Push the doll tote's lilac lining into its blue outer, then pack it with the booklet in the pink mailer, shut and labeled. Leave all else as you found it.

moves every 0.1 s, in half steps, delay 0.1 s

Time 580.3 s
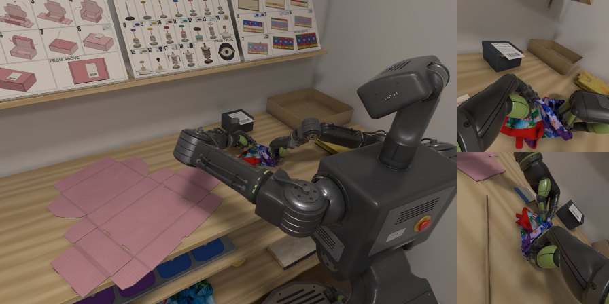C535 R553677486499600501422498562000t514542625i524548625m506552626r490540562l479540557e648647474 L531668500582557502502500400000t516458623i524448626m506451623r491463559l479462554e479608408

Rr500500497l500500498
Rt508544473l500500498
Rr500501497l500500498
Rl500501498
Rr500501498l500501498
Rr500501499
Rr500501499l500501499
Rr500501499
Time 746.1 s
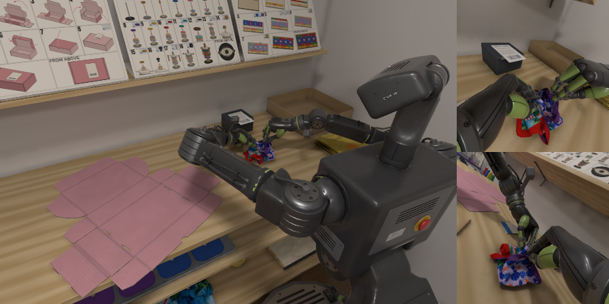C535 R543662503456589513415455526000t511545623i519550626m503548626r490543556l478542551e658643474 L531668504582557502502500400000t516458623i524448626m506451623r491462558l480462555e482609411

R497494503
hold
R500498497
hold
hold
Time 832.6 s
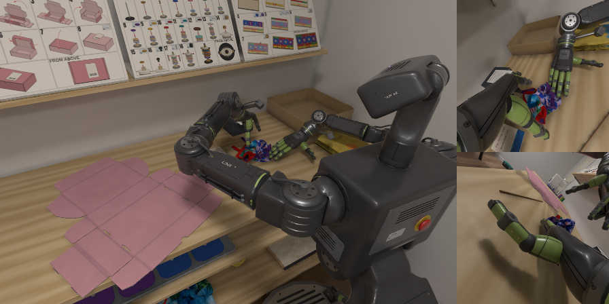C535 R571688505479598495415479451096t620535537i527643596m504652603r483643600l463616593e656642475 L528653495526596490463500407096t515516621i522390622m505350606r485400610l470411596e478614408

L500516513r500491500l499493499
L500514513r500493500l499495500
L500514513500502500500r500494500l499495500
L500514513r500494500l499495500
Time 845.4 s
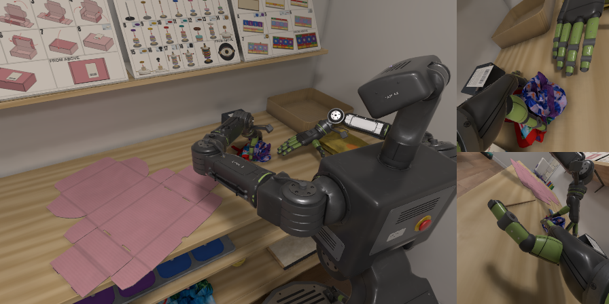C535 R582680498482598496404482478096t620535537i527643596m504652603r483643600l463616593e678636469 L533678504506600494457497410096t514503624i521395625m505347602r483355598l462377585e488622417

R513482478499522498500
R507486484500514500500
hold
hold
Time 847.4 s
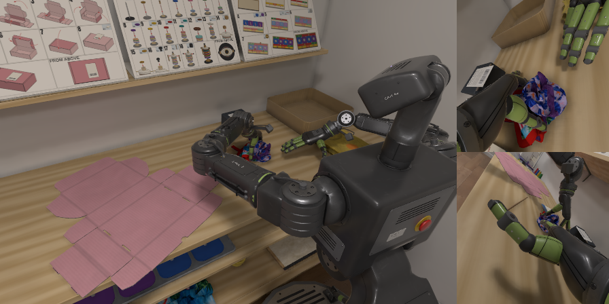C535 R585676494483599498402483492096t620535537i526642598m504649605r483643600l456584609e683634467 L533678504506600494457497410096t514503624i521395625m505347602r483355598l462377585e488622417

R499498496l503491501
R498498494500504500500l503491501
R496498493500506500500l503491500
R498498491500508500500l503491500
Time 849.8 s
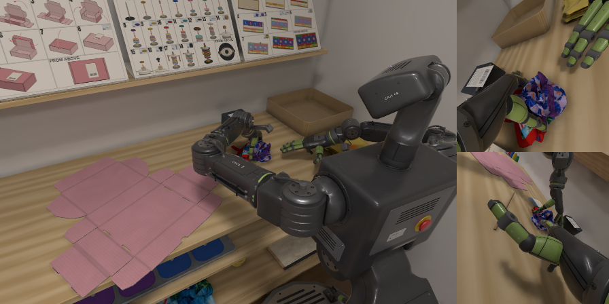C535 R582677487480598505405480524096t620535537i526642598m504649605r483643600l478527590e688634463 L533678504506600494457497410096t514503624i521395625m505347602r483355598l462377585e488622417

R498498491500506500500l500500498
R498498491500506500500l500500498e501496502
R496498493500508500500l500499497 Le500496500
R498498494
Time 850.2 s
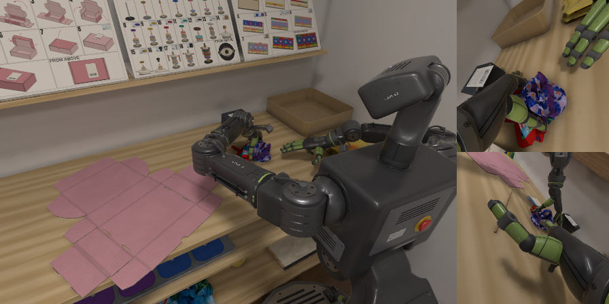C535 R582677486481598506407480530096t620535537i526642598m504649605r483643600l478527587e688634463 L533678504507600494457497410096t514503624i521395625m505347602r483355598l462377585e488621417

R498498494500502500500l501499497
Rl501500497
hold
Rl500500497
Rl500499497
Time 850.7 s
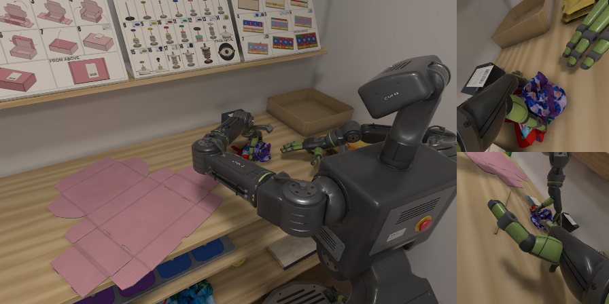C535 R581677485481598506407480531096t620535537i526642598m504649605r483643600l479526581e688634463 L533678504506600494457497410096t514503624i521395625m505347602r483355598l462377585e488621417

Rl500499497
Rl500500497
hold
R499498498l500500498
Rl500500497
hold
Rl500500497
Rl500500497
Ri500497503r501497503
Rl500501498
Rl500501498
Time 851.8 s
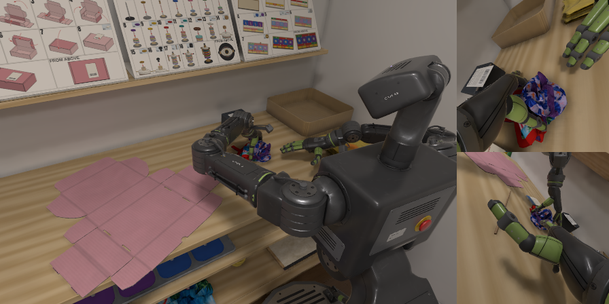C535 R581677485481598506407480531095t620535537i526641600m504649605r483641602l479526573e688634463 L533678504506600494457497410096t514503624i521395625m505347602r483355598l462377585e488621417

Rr500499501l500501498
Rl500501497
hold
Rl500501497
hold
Rl499501498
Rl499501498
Rl499501498
Rl500501497
hold
R496500498l500501498
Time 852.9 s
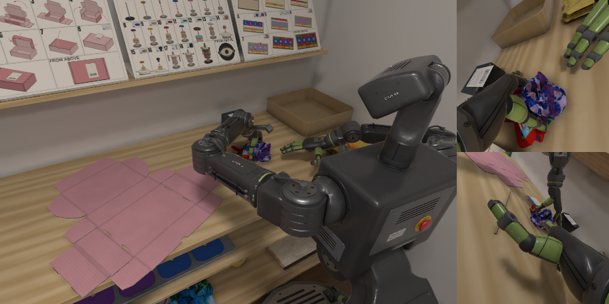C535 R581677485481598506407480531095t620535537i526640601m504649605r484639603l478530564e688634463 L533678504506600494457497410096t514503624i521395625m505347602r483355598l462377585e488621417

R490504501l500501498
R483510504
R474516506l499501498
R471520509l499501498
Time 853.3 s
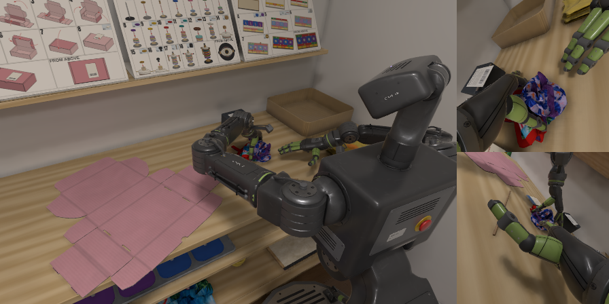C535 R579679486481598506407480531095t620535537i526640601m504649605r484639603l478531562e686635464 L533678504506600494457497410096t514503624i521395625m505347602r483355598l462377585e488621417

R468520509l499502498
R470520507l500502498
R474516506l500502498
R477512507l500502498
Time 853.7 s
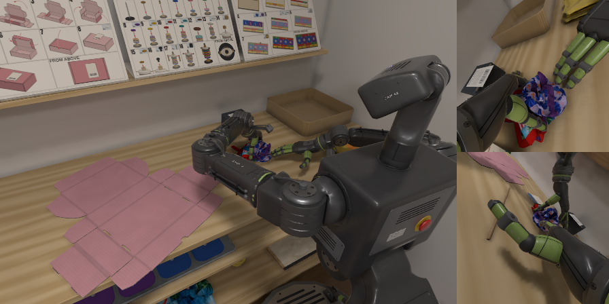C535 R572684488481598505407480531095t620535537i526640601m504649605r484639603l478533559e680639467 L533678504506600494457497410096t514503624i521395625m505347602r483355598l462377585e488621417

R477508507501502502500
R475506505503502503500l499502498
R475502508503500503500
R475498508l499502498
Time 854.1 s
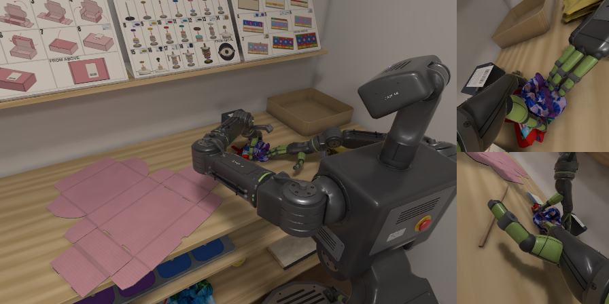C535 R567686490480598506407479531095t620535537i526640601m504649605r484639603l477535556e675642468 L533678504506600494457497410096t514503624i521395625m505347602r483355598l462377585e488621417

R475498508501500504500
R475498505
R475498505503500503500
R475496508504500505500
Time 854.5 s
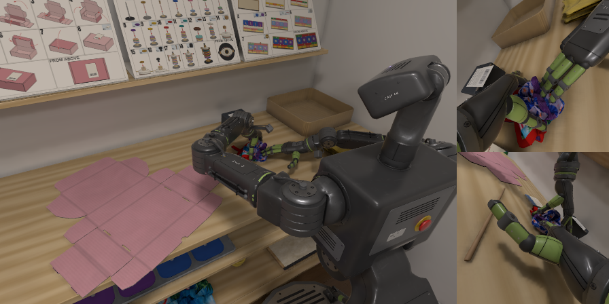C535 R561686492477597507408476531095t620535537i526640601m504649605r484639603l476537555e670644469 L533678504506600494457497410096t514503624i521395625m505347602r483355598l462377585e488621417

R475498508502500506500
R477498507501500504500
R477498507501500504500
R480498504
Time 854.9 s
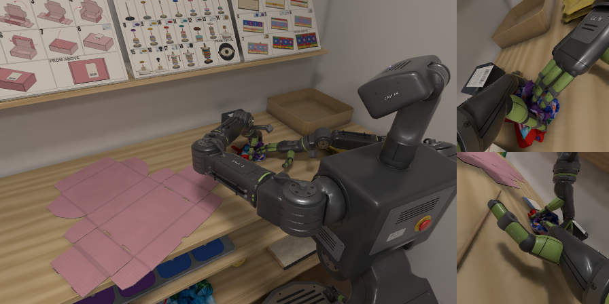C535 R556686494474596508409473531095t620535537i526640601m504649605r484639603l476537555e666646470 L533678504506600494457497410096t514503624i521395625m505347602r483355598l462377585e488621417

R487498503501500502500
R493496501
R497498500
hold
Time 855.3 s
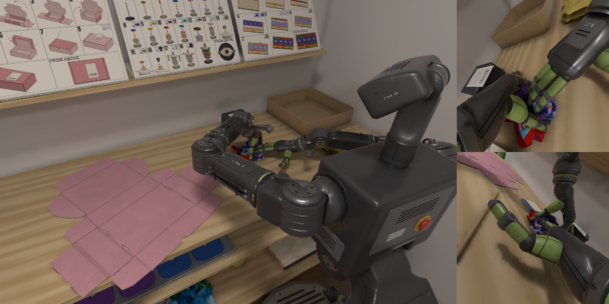C535 R553686494473596509409472530095t620535537i526639601m504649605r484639603l476537555e663647471 L533678504507600494457497410096t514503624i521395625m504347602r483355598l462377585e488621417

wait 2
R497500500
R496502501
R494506502
R491506502500500497500
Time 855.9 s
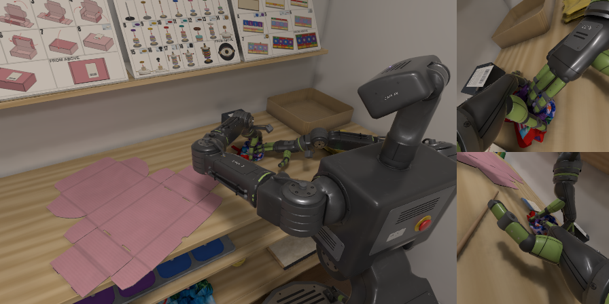C535 R553686495473596509409471530095t620535537i526639601m504649605r484639603l476537555e663647471 L533678504507600494457497410096t514503624i521395625m505347602r483355598l462377585e488621417

R487506503
R484504506500500500500
R484504506500500503500
R484502503
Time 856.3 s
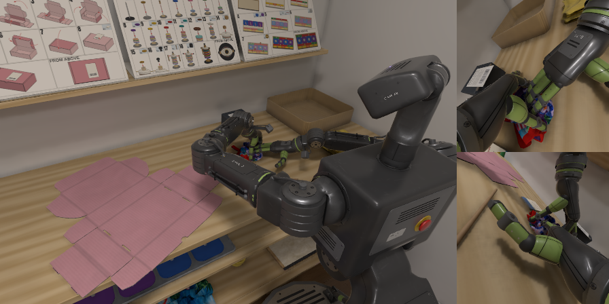C535 R549688496473596509409471530095t620535537i526639601m504649605r483639603l476537555e659648471 L533678504507600494457497410096t514503624i521395625m505347602r483355598l462377585e488621417

R484502503501500502500m500500501
R485502504501500502500
R490502503501500502500
R493500501
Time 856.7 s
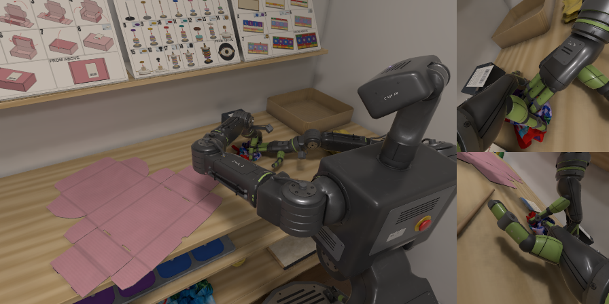C535 R547689497471595509410470530095t620535537i526639601m504650605r483640603l476537555e657649472 L533678504506600494457497410096t514503624i521395625m505347602r483355598l462377585e488621417

hold
hold
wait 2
R497500500
R494500500500500500500
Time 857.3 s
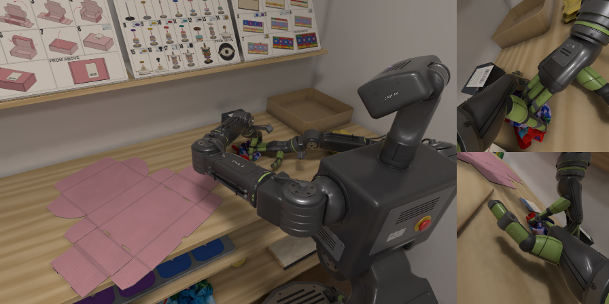C535 R546689498471595510410469530095t620535537i526639601m504650606r483640603l476537555e656649471 L533678504506600494457497410096t514503624i521395625m505347602r483355598l462377585e488621417

R492500499
R489500499500500500500
R486500499
R486500499501500502500
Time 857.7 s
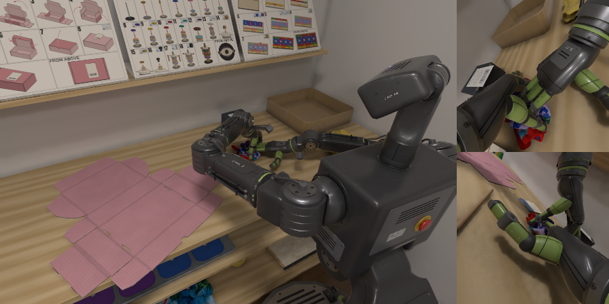C535 R544689498470595510410469530095t620535537i526639601m504650606r483640603l476537555e655650472 L533678504506600494457497410096t514503624i521395625m505347602r483355598l462377585e488621417

R484500500
R486500502
R487500500500500500500
R487500497500500503500
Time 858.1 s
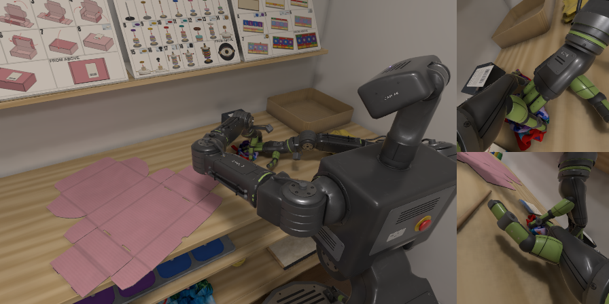C535 R541689498469594511410467530095t620535537i526639601m504650606r483640603l476537555e652651472 L533678504506600494457497410096t514503624i521395625m504347602r483355598l462377585e488621417

R490500498
R492500499
hold
hold
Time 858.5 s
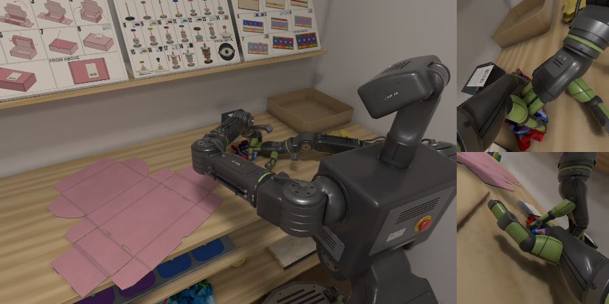C535 R539689499467594510411465531095t620535537i525639602m504650605r483640603l476537555e651651471 L533678504506600494457497410096t514504624i521395625m505347602r483355598l462377585e488621417

Lt501499500
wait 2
R499500498502498496500 Lt501500501
R499500498505498496500
R499502498508500494500 Lt501499500
R500504500509500492500 Lt501497500
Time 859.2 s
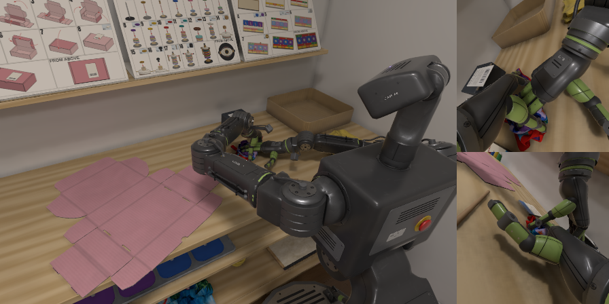C535 R539689499468594512411466529095t620535537i526639602m504650605r483640603l476537555e651651471 L533678504507600494457497410096t513505624i521395625m505347602r483355598l462377585e487621417

R500504500509500492500
Lt501499501
R499504496502500496500
hold
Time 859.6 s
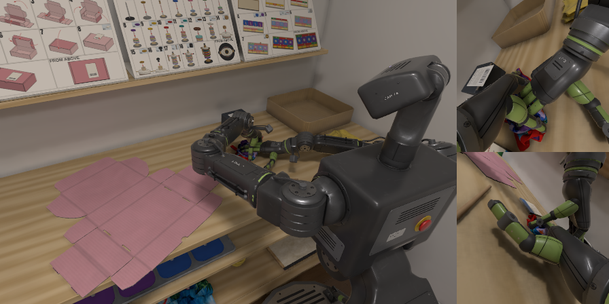C535 R539690500470594517410466528096t620535537i525640601m504651605r483640603l476537555e650652471 L533678504507600494457498410096t513505624i520395624m505347602r483355598l462377585e487621417

Lt501498500
Lt501497500
hold
L502496499t501498501
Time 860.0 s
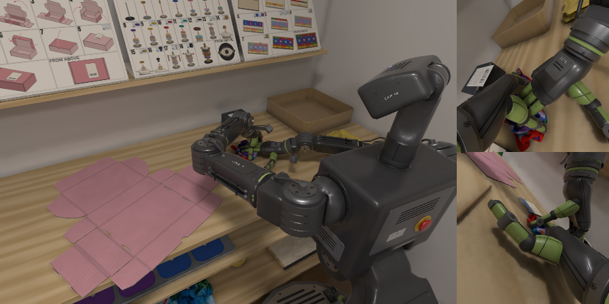C535 R539690500470594518410466528096t620535537i525640601m504651605r483640603l476537555e650652471 L533678504507600494457497410096t514505624i520395625m505347602r483355598l462377585e487621417

L502490499t501499501
L503480500
L503470500t501498500
L501464502
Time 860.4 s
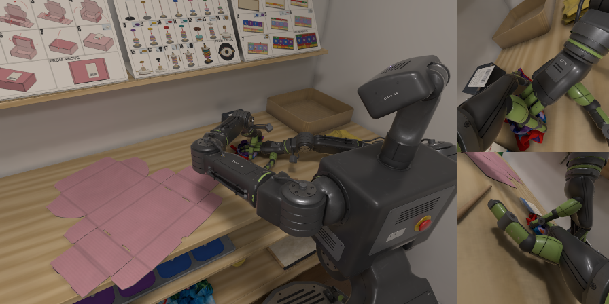C535 R539690500470594518410466528096t620535537i525640600m504651605r483640603l476537555e650652471 L533676504507600494457497410096t514505624i521395625m504347602r483355598l462377585e487620417

L498462504502502499500
L499460511502504499500
L497458518502506499500t500501500
L498460523500508497500
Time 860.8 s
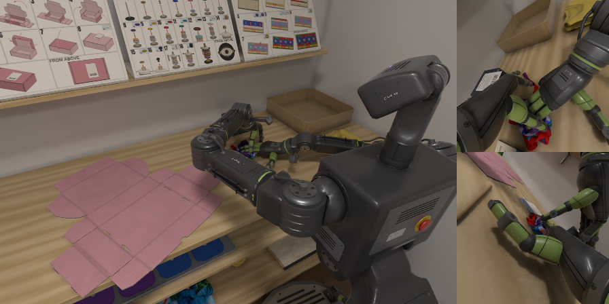C535 R539690499471594518410467528096t620535537i526640600m504651604r483640603l476537555e650652471 L532668506507600495456498410096t515503624i521395625m504347602r483355598l462377585e488617418

L499464527502508496500
L504470530502510499500
L508478535500512500500t500499500
L512486539500512500500
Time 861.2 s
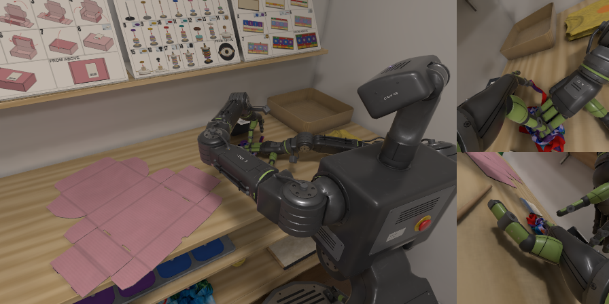C535 R539690499471594518410467528096t620535537i526640600m504651604r483640603l476537555e650652471 L533661512509599495450500413096t515504624i521395625m504347602r483355598l462377585e494615422

L514492538502512499500
L513494528503510500500
L509496516501506502500t500501500
R500502497 L504496507
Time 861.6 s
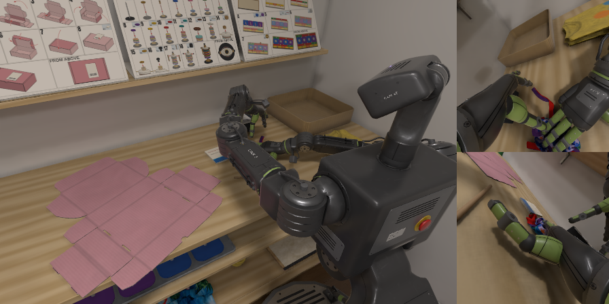C535 R539690499471594518410467528096t620535537i526640600m504651604r483640603l476537555e650652471 L535659520509599494443500418096t515503624i521395625m505347602r483355598l462377585e506615430

hold
hold
Lt500499500
hold
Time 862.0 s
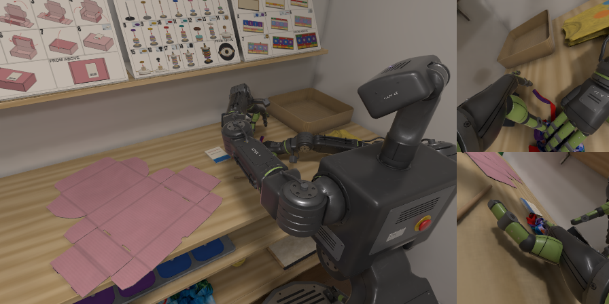C535 R539690499471594518410467528096t620535537i526640600m504651604r483640603l476537555e650652471 L536659521508599494442500419096t515504624i521395625m505347602r483355598l462377585e509614431

hold
L499498496
Lt500501500
hold
hold
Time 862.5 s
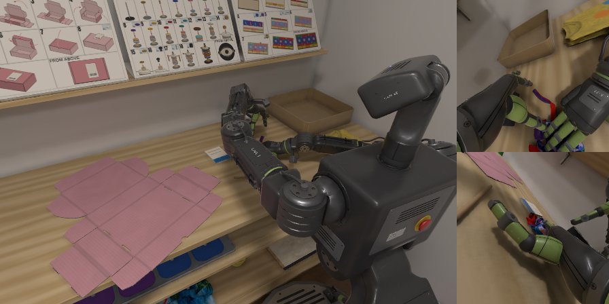C535 R539690499471594518410467528096t620535537i526640600m504651604r483640603l476537555e650652471 L536659521508599494442500419096t515503624i521395625m505347602r483355598l462377585e509614431

Lt501509499i503499500m502540521r502549523l508541520
Lt499508499m502545523r505593506l516577503
Lt501507499m501531514r507593461l515574469
Lt500503499m500514503l507540457
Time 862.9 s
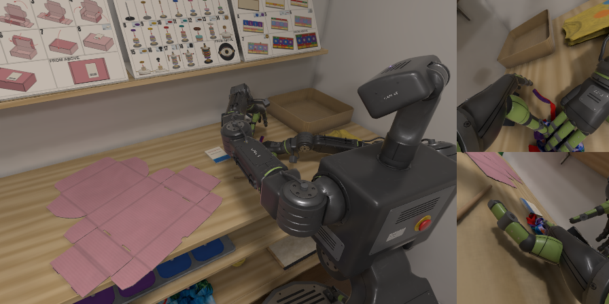C535 R539690499471594518410467528096t620535537i526640600m504651604r483640603l476537555e650652471 L536659521508599494442500419096t515510624i523395624m506380622r484409620l471421604e509614431

Ll502509477
Lr500501493l501501494
Lr500499497
Lr500500498l500499497
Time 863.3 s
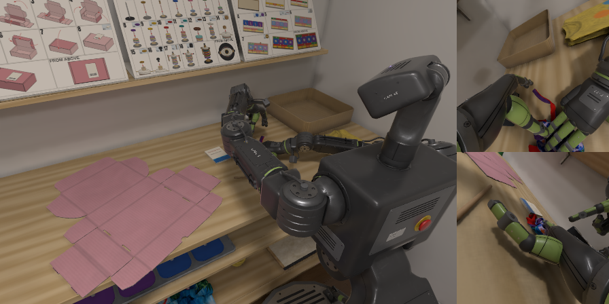C535 R539690499471594518410467528096t620535537i526640600m504651604r483640603l476537555e650652471 L536659521508599494442500419096t515512623i524394624m506394625r490459568l479461562e509614431

Lr500500498l500500498
L497498497499500498500t500483501i500511501m500512500
L493500495499498498500t500483502r500500499
L485500492499494496500t500486501i500512500m500512500
L475500489496490493500t500488500i500511500m500512500
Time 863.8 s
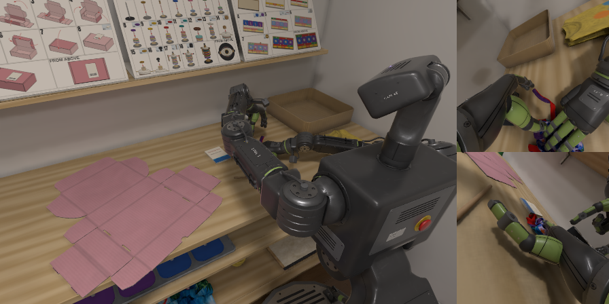C535 R539690499471594518410467528096t620535537i526640600m504651604r483640603l476537555e650652471 L535659521509599493442500418081t515499624i523404626m506403625r490460566l479461560e509614431

L470500489495488488500t500488500i500511500m500512500
L470502489495488488500t500488500i500512500m500512500
L468504487494488490500t500489500i500511500m500512500
L468502487494486490500t500491500i500512500m500512500
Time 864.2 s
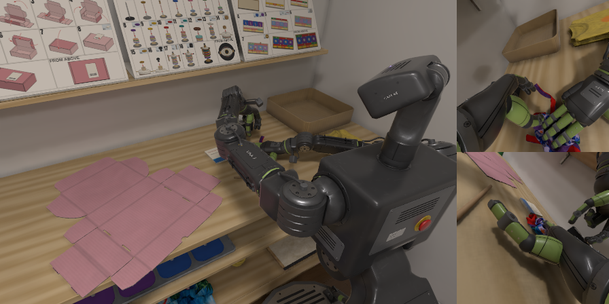C535 R539690499471594518410467528096t620535537i526640600m504651604r483640603l476537555e650652471 L530659519517598491449501414052t515485625i523418626m506418625r490460566l479461560e504616429

L468502487497486490500t500498500i500502500m500502500e474502488
L468502487497486490500t501483496i499509498m500508498r500500498l500500498
L468502487494486490500t500495499i500504499m500503499r500500499l500500499
L468502487494488490500t501482495i499511498m500511497r500500498l500500498
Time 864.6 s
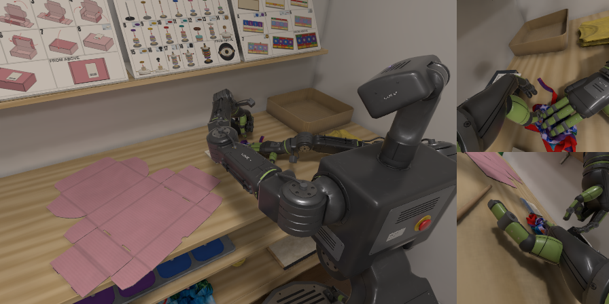C535 R539690499471594518410467528096t620535537i526640600m504651604r483640603l476537555e650652471 L523660517525596490459501409033t515475624i523428625m506427625r490460566l479461559e498617425

L471502488495488488500t500501501i500499501m500500501r500500501l500500501
L473504486495488488500t499508502i501497501
L476508487495488488500t499512503i501496501
L480510488497490490500
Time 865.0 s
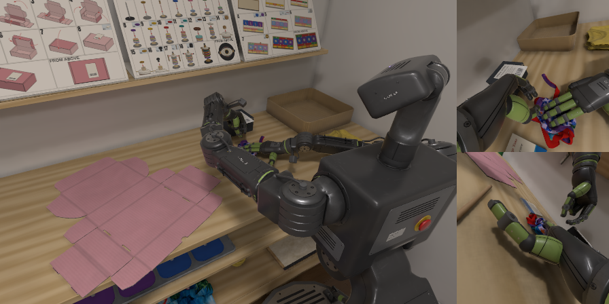C535 R539690499471594518410467528096t620535537i526640600m504651604r483640603l476537555e650652471 L517661514534593489468500405022t515469623i523432625m506432625r490460566l478461559e494619423

L485514489497490490500
L487516488497490490500
L487516488498490488500
L488516489498490488500
